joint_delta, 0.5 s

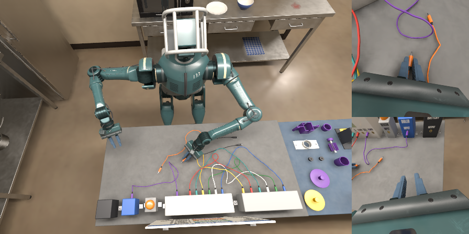R joints 118 105 -116 123 -97 56 3, 412 -413 171, 61 19 -77, 29 -96 0, 22. L joints 70 31 -96 101 -127 40 27, 482 -21 22, 35 -55 -76, -84 -55 1, 11. Torso joints 369. Base. Camera 753 -71 1159, -45 1 -89, 6 100 -2

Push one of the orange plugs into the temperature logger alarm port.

L522397587433372706801489 B500500500
